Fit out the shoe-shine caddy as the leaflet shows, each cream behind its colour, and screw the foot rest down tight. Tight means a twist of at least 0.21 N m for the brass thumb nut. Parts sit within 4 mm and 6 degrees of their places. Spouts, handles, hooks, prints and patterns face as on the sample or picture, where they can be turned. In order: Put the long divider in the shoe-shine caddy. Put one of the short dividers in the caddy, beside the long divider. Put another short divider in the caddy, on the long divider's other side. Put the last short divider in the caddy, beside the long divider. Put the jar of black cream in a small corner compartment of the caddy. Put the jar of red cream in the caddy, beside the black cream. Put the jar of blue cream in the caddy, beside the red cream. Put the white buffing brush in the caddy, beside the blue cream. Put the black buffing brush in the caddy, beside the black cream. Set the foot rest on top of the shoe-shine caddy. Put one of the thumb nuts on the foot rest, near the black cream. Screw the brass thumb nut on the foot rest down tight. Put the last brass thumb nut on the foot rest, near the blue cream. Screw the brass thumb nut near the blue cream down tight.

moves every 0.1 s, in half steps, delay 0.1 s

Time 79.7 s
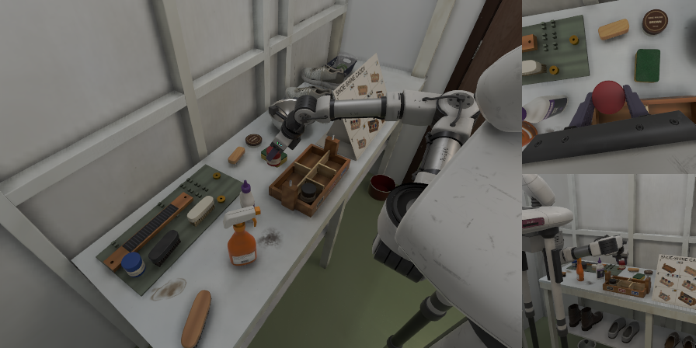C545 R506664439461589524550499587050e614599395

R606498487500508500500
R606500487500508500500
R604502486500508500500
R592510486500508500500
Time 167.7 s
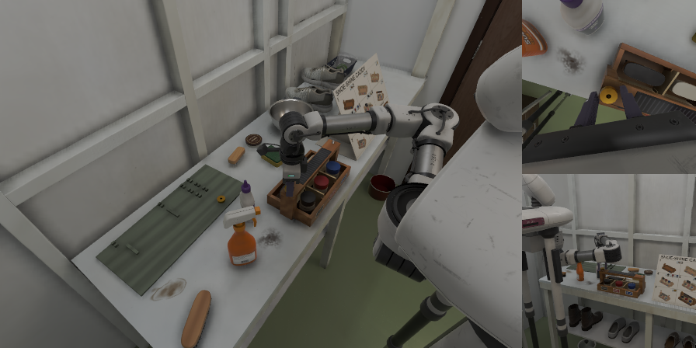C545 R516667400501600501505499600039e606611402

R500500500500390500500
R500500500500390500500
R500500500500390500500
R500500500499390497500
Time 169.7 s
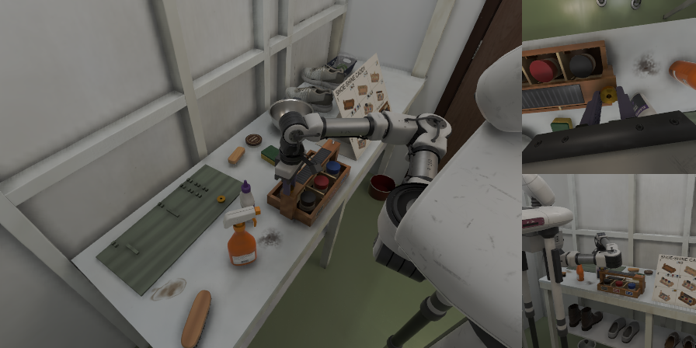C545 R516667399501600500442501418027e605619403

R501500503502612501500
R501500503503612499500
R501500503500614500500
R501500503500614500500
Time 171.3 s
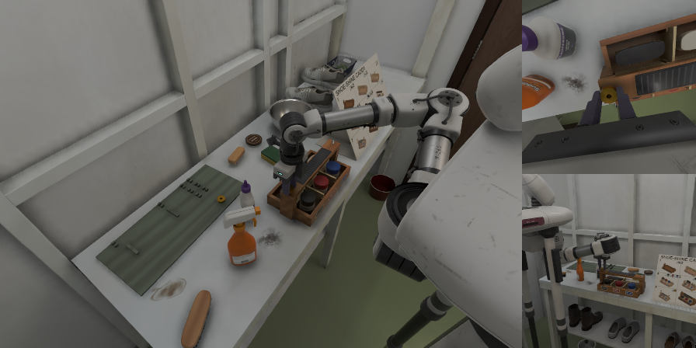C545 R516667399501600500561499579027e606599400

R501502503503614499500e494476494
R501502503501614498500e499502502
R501502503500612500500
R501502503501612498500e498492499
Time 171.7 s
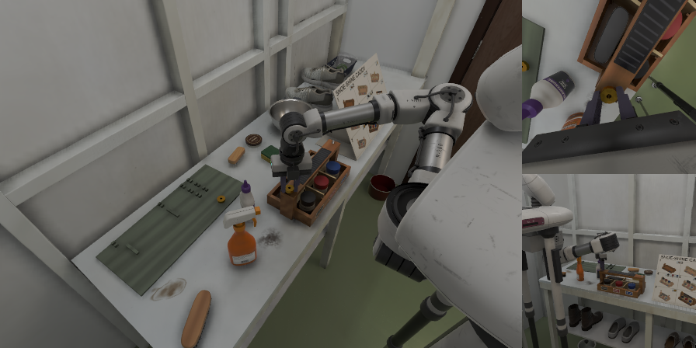C545 R516667399501600500600499509027e605596399

R501502503501612498500e498508503
R501502503500612500500
R501502503500610500512e496482495
R501502503501590498500
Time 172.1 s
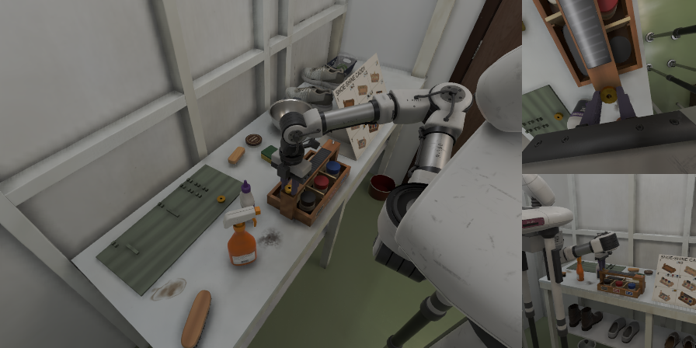C545 R516667399501600500568500427027e605595398

R501502503501566498500
R501500503500536500500
hold
hold
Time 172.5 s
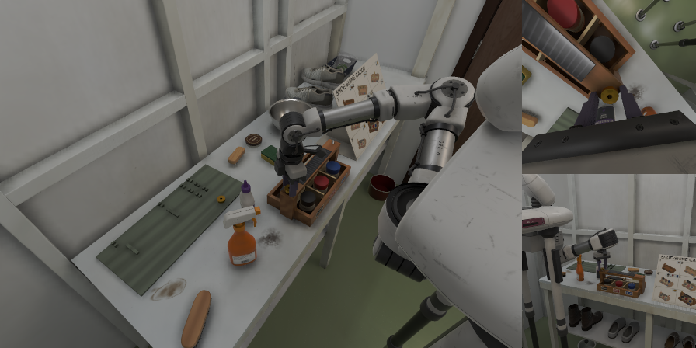C545 R516668400501600500533500406039e604591397

hold
hold
hold
R501502498500486500500
R501500498500466500500
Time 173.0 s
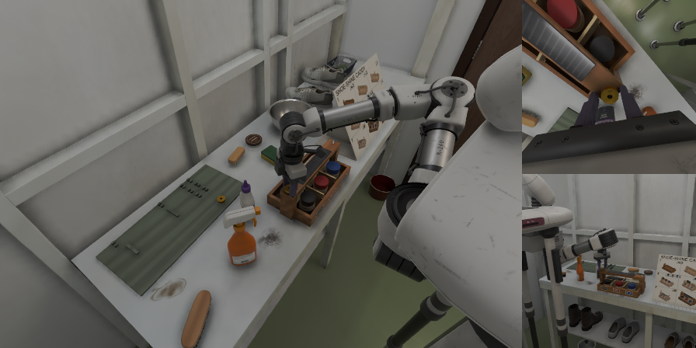C545 R516667400501600501534500406039e604591397

R500500500500434500500
R499500502500406500500e505534510
R500500500500394500500
R500500500500390500500
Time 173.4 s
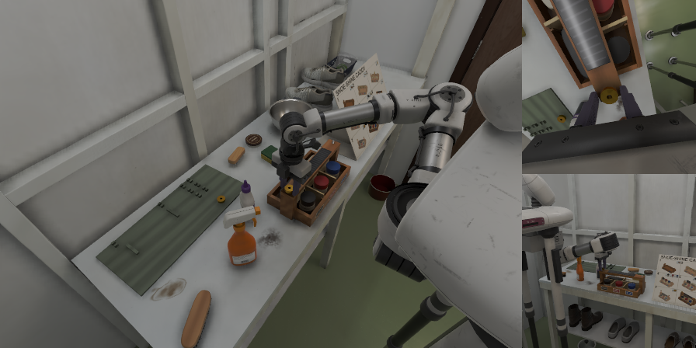C545 R516667400501600501578500438039e605595399

R500500500500390500500
R500500500500390500500
R500500500500390500500
R500502500500390500500e500532507
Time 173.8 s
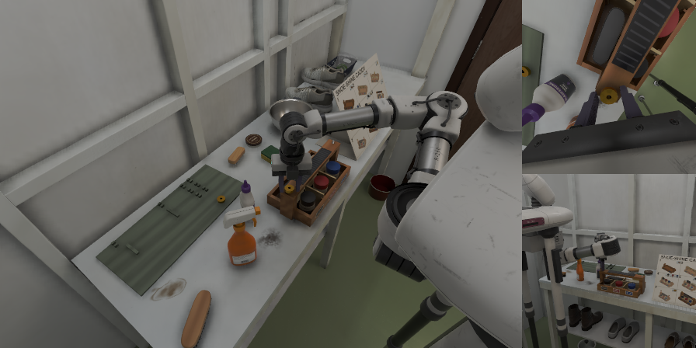C545 R516667400501600501600499504039e606602400

R500500500500390500500
R500500500500390500500
R498500499500390500500
R500500500501392498500
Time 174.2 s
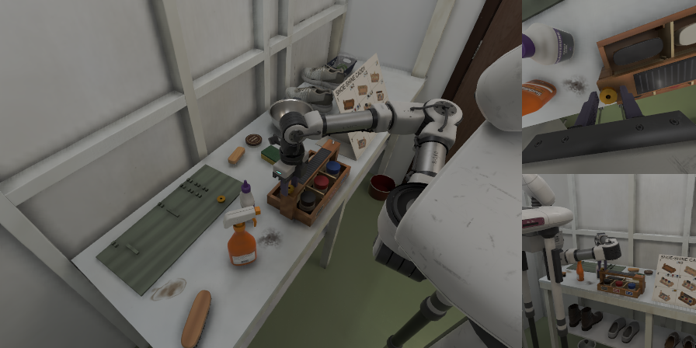C545 R516668400501600501558499582039e606608401

R500500500500392500500
R500500500500390500500e500528504
R500500500500390500500
R500502500500390500500
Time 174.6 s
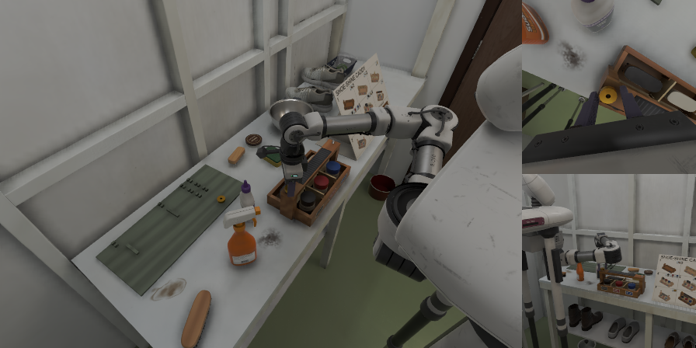C545 R516667400501600501491499600039e606612402

R500500500500390500500
R500500500501390498500
R500500500501390498500
R500500500498390499500e498524503
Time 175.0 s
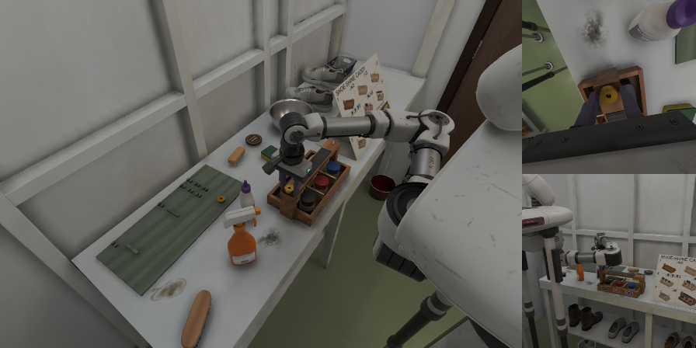C545 R516668400501600501416500554039e606616403

R500500500498390499500
R500500500500390500500
R500500500500390500500
R500500500501392498500
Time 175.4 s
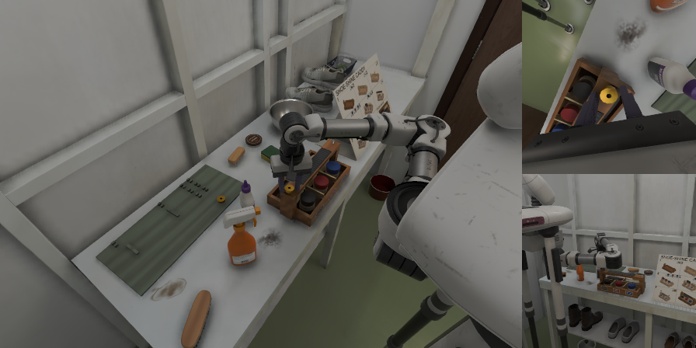C545 R516667400501600501403501475039e606620403

R500500500501392498500e497496501
R500500500498394499461e501480498
R500500500498412499500
R500500500500436500500
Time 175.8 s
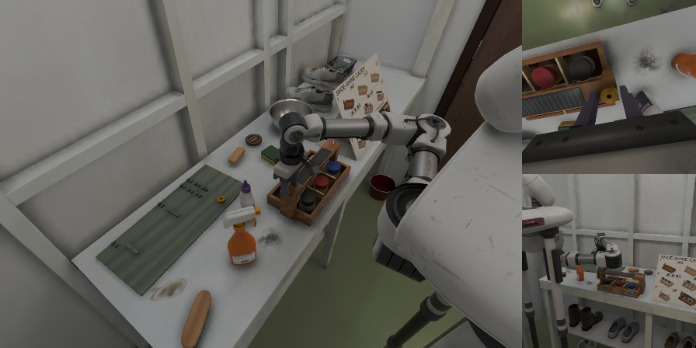C545 R516667400501600501448501414039e605620403

R500502500500466500500
R500500500
R502500501500514500500
R502500501500534500500
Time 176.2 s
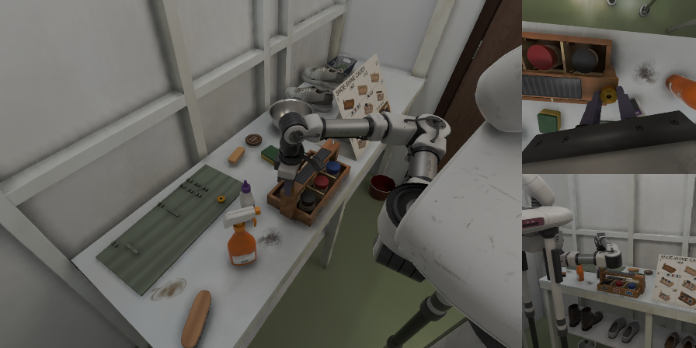C545 R516668399501600501467501406027e605620403

R502500501500566500500
R502500501500596500500
R502500501500610500500
R502500501500612500500
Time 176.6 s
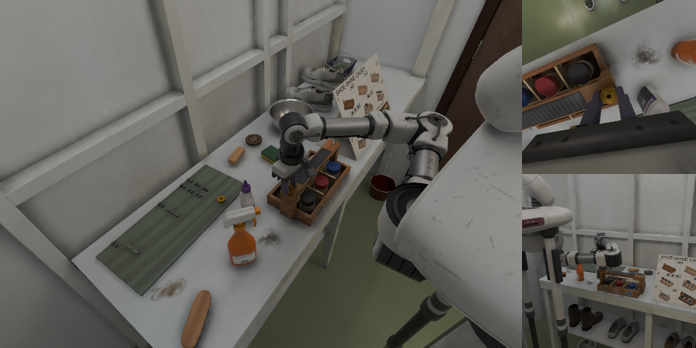C545 R516668399501600501423501436027e606618403

R502500501502610501500
R502500501502610501500
R502500501500612500500
R500500500500612500500
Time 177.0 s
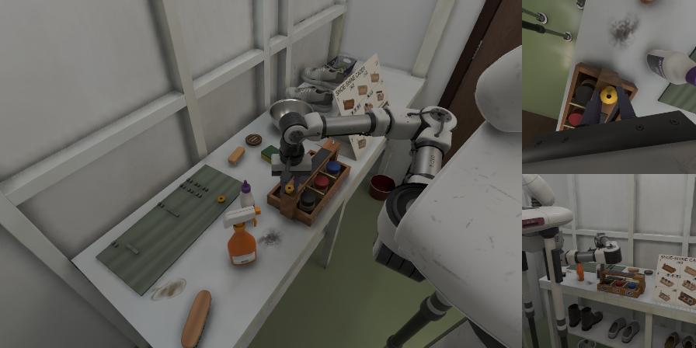C545 R516668399501600501401501512027e606613402

R499500502502612501500
R499500502502610501500
R501500503500610500500
R499500502502610501500
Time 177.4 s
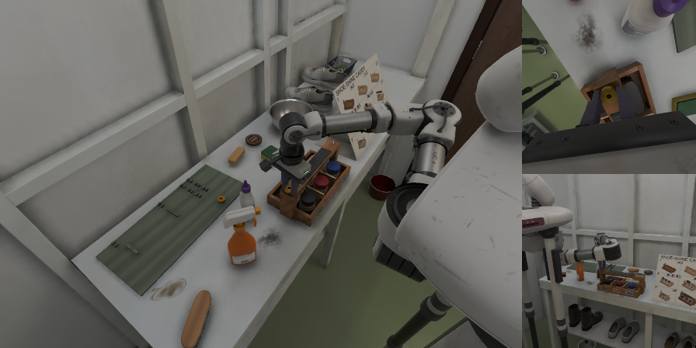C545 R516668399501600500441500581027e606608402

R499500502503610499500
R499500502502610501500e498480496
R499500502502610501500
R499500502502610501500
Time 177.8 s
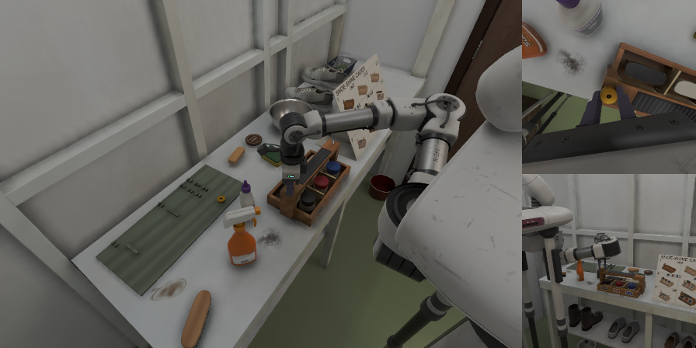C545 R516668399501600500518500598027e606603401

R499500502502610501500
R499500502501610498500
R501500503501610498500
R501500503503610499500e497476493
